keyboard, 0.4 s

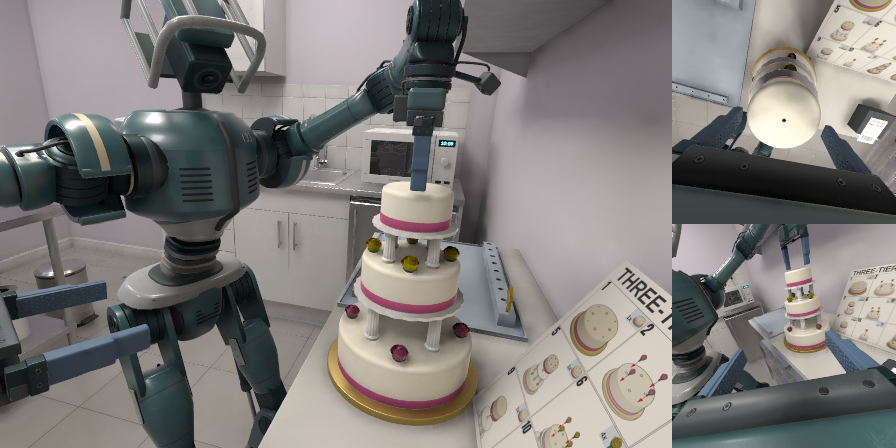R -212 199 316, 69 9 72, 72 -1 -69, 110. L 130 94 554, 1 100 -1, -23 -1 -97, 110. Base. Camera 438, 1 30 95, 100 -4 0

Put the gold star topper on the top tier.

L> d28 r20 w16 k3 e10 l2 x11
